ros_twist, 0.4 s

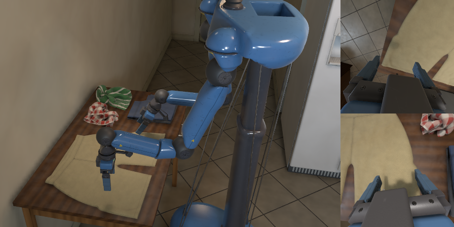R 426 -200 900, 53 1 -85, 2 -100 0, 94. L 509 287 962, 0 0 -100, 0 -100 0, 94. Base. Camera 261 1447 2041, 0 -84 -54, -100 -2 3

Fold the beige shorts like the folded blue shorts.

right_twist: {linear: {x: 0.000, y: 0.000, z: 0.000}, angular: {x: 0.00, y: 0.00, z: 0.00}}
right_gripper: {position: 0.094}
left_twist: {linear: {x: 0.000, y: 0.000, z: 0.000}, angular: {x: 0.00, y: 0.00, z: 0.00}}
left_gripper: {position: 0.094}
cmd_vel: {linear: {x: 0.091, y: 0.043}, angular: {z: 0.611}}
